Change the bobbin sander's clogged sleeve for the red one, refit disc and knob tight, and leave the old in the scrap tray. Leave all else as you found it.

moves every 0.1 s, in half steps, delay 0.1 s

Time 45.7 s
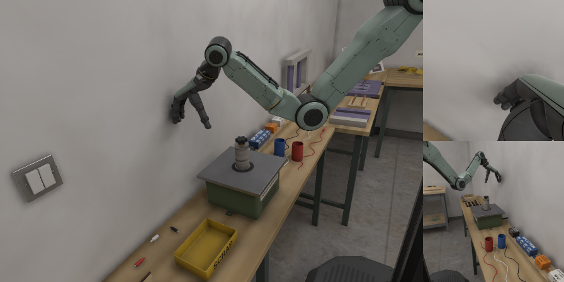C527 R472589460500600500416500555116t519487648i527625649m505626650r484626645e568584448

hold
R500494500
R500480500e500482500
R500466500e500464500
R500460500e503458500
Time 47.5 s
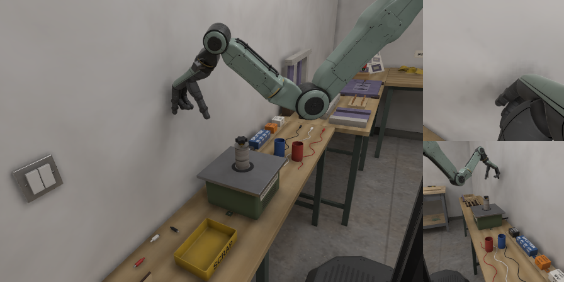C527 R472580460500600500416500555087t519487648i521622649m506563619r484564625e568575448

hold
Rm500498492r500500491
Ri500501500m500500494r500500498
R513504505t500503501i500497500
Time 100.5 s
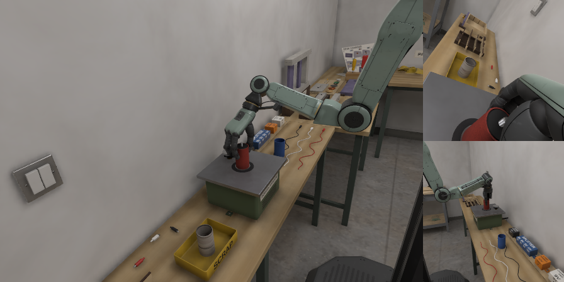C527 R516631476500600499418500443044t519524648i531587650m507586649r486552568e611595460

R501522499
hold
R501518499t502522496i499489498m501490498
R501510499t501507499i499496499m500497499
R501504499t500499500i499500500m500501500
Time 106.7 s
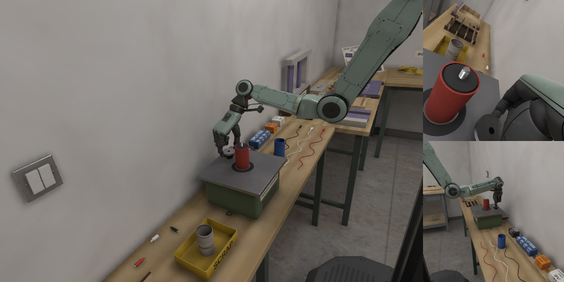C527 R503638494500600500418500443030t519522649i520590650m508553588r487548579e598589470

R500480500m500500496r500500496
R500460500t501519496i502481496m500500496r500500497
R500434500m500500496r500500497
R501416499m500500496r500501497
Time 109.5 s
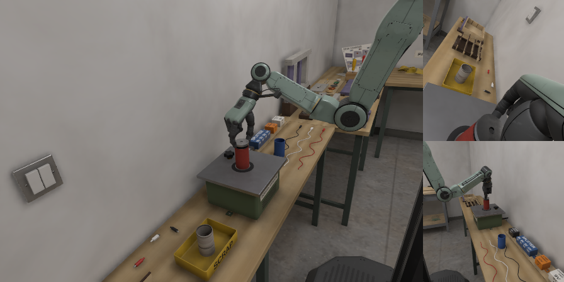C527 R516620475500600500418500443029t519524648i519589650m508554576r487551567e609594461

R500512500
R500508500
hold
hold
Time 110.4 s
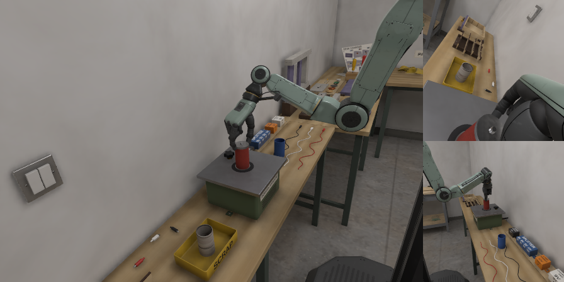C527 R516622475500600500418500443031t519522648i519591650m508554576r487551567e610594461

Ri500501500
Rt500495500i500505500m500500501r500500501
Rt500490500i500509500m500499506r500498506
Ri500510500m500498509r500497508
Ri500505500m500498509r500497508
Rm500500507r500500506
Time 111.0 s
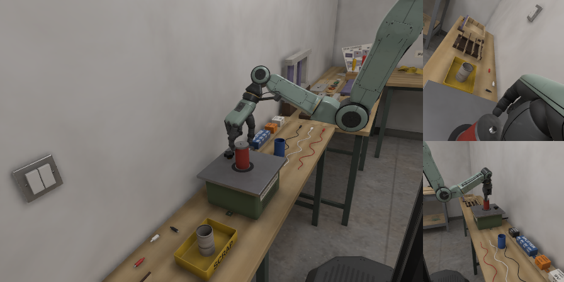C527 R516622475500600500418500443043t519514648i519599650m508552581r487549572e610594460

Rm500501505r500500504
R495500510r500501503
R489500526
R478500547m500500501r500500501
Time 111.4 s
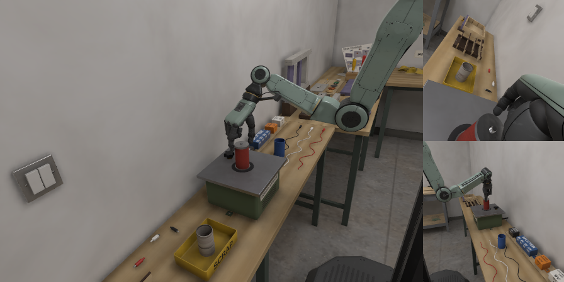C527 R516622476500600500418500443047t519511648i519601650m508552589r487548579e609594461

R466500566
R461504576
R464512573
R474520554
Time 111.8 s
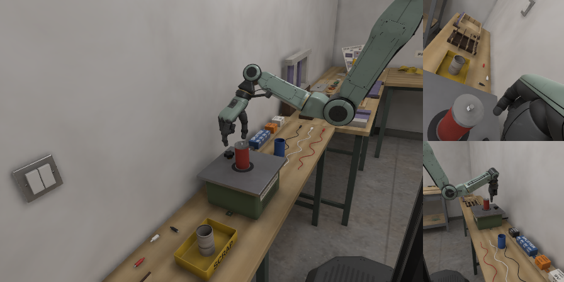C527 R509622489500600500418500443047t519511648i519601650m508552589r487548580e601591468

R487528528
R497526506
hold
hold
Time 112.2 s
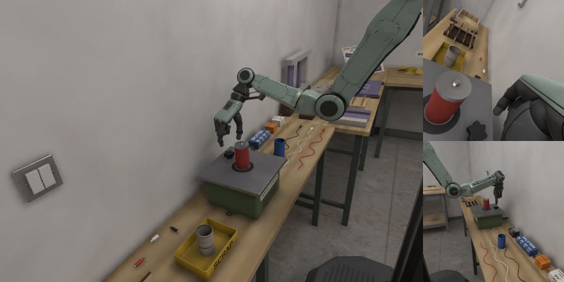C527 R506628497500600499418500443047t519511648i519601650m508552589r487548580e597588472

R500500500
hold
R499508499500496500500t500505500i500496500
R493522493500492500500t500506500i500495500
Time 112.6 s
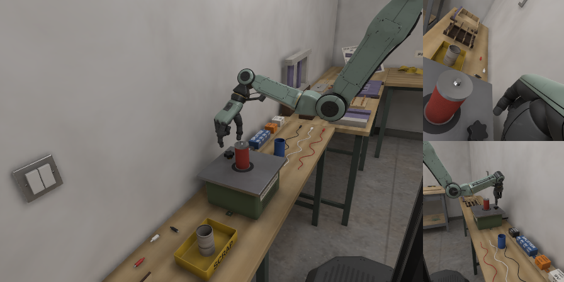C527 R506628497500600500418500443047t519511648i519601650m508552589r487548580e598589472

R491536490500488500500i500495500
R491548487500488500500t500501500i500499500
R493548490500492500500t501505500i501494500m500500499r500500499
R497538497t500501500i500499500m500500501r499500500
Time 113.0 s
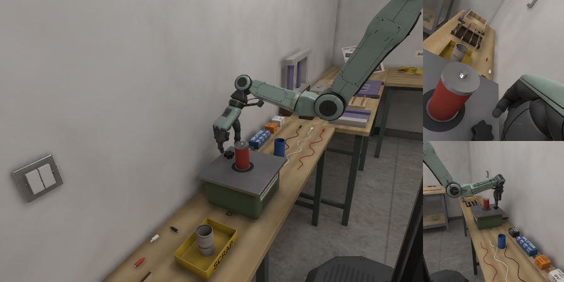C527 R504635495500600500423500436039t519517648i519596650m508552589r487548580e596588472

R501524501t500501500i500498500m500500501r500501500
Rt501508499i501492499m500500498r500500498
Rt500501500i500499500m500500499r501500500
hold
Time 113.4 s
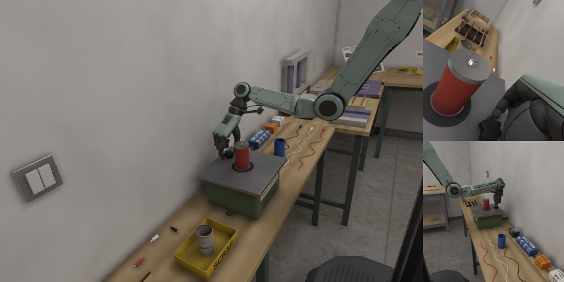C527 R504641494500600500424500435034t519520648i520592650m508552590r486549579e596588472

Rm500500501
Rt500503500i500496500m500500501r500500501
Rt500507500i500492500
Rt500511500i500489500
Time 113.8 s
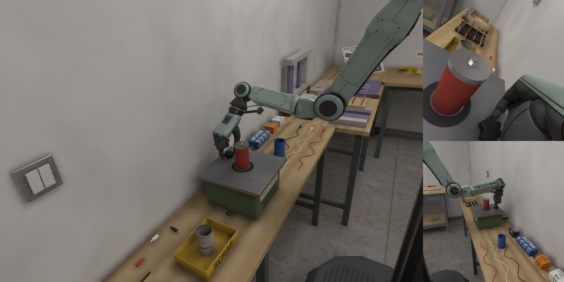C527 R504641494500600500424500435033t519520648i520592650m508552589r487548579e596588472

Rt500511500i501489500
Rt500509500i500495500
Rt501506499i501492498m500500499r500500499
R500500500500498500500t502515496i503483495m500500496r500500496
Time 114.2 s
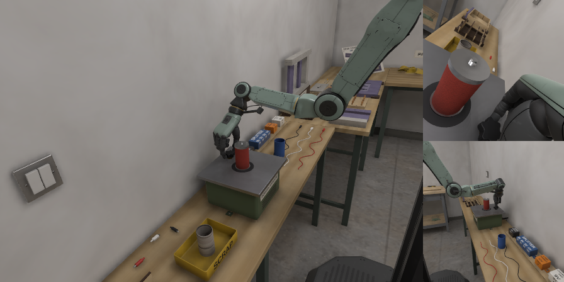C527 R504641494500600500424500435021t519528649i520584651m508552589r487548580e596588472

Rt502522493i504474492
R500488500t502523493i503477493m500500496r500500496
R500466500t502526493i503475493m500500496r500500497
R500438500t502525493m500500496r500500497
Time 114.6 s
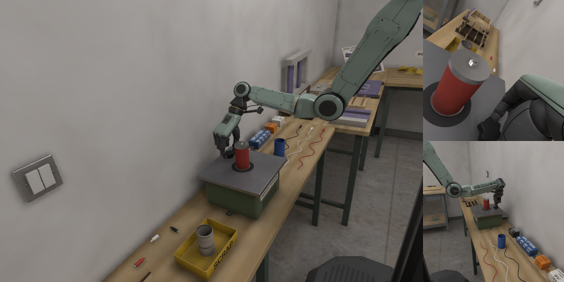C527 R504640494500600500424500435020t520529648i520582650m508552585r487548576e596588472

R500414500m500500496r500500497
R502402496500502500500m500500496r500500497
R508400488500504500500m500500496r500501497
R518420472499508499500m500500497r500501497
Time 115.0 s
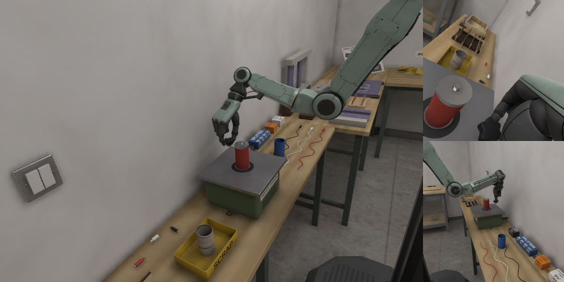C527 R504623494499600500424500435020t519529648i520582650m508552580r487549572e594587473

R532458455499514499500m500501497
R538486444499518499500r499501498
R541498441499518499500
R536500448500516500500
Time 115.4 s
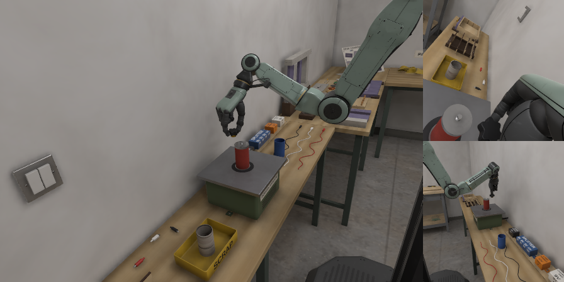C527 R510612485500600500418500443020t519529648i520582650m508553576r487550569e600590468

R530502456500514500500m500501500r500502499
R520502471499510499500
R508500488
hold
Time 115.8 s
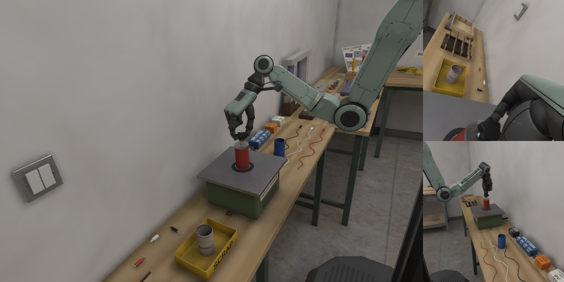C527 R516612476500600500412500452021t519529648i520582650m508554576r486552567e609594461

hold
hold
hold
R499506499
